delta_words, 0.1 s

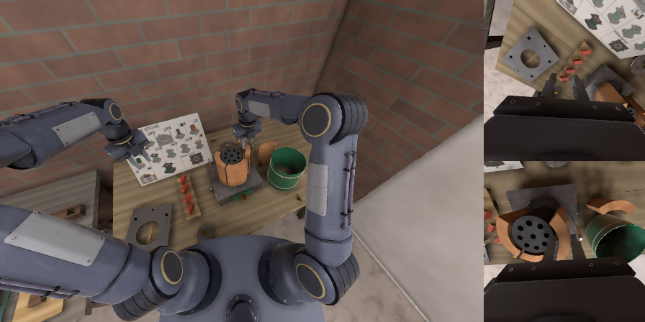R 21 543 498, 0 100 1, 91 0 42, 25. L -371 487 357, 0 100 0, 58 0 82, 32. Base. Camera 1593, 0 80 60, 100 0 0

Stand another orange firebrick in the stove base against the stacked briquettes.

R left 3 down 8 near 1 tipaway 0 close 25 L right 0 B500500500
